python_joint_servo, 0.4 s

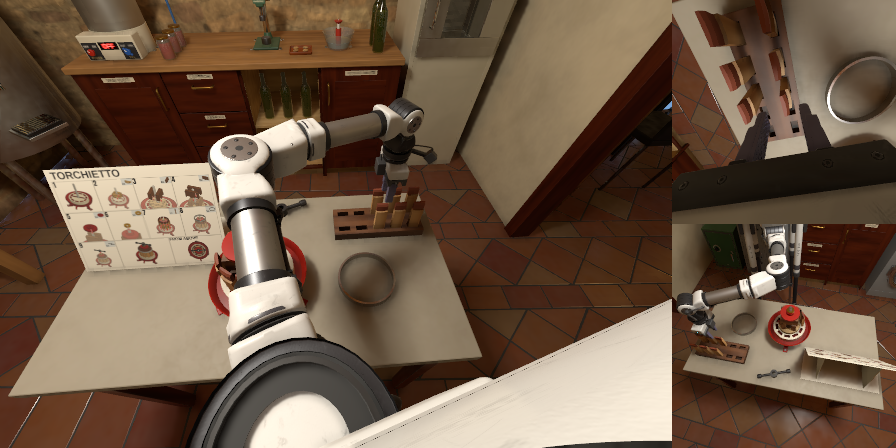R joints -7 97 95 87 83 86 25, 700 -337 180, 0 1 -100, -97 25 1, 37. Torso joints 687. Base. Camera 242 -25 693, 60 -21 -77, -33 -95 0
arm.servo_j([-0.118, 1.688, 1.656, 1.512, 1.447, 1.505, 0.438])
arm.gripper.move(0.037)
torso.move(0.687)
base.move(0.000, 0.000, 0.000)

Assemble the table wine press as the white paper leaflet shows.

arm.servo_j([-0.118, 1.675, 1.666, 1.513, 1.460, 1.493, 0.442])
